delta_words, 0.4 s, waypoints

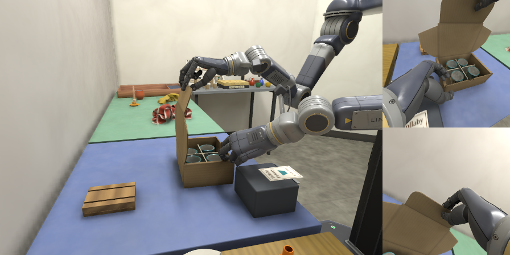R -16 106 689, -67 73 -11, -73 -68 -11, 0, tips 15 39 124, 25 52 126, 6 53 124, -10 40 60, -21 39 54. L 123 279 596, -12 76 64, 99 2 16, 36, tips 15 -21 124, 23 -72 125, 6 -72 126, -10 -40 66, -22 -39 60. Base. Camera 374, 0 32 95, 100 1 0

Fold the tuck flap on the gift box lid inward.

R right 8 down 31 away 3 tipnear 2 tipleft 15t502521492i496486494m500492496r500501497l500501498 L down 6 tipright 1 open 2t500500500m499497502r500500499l500500500 B500500500
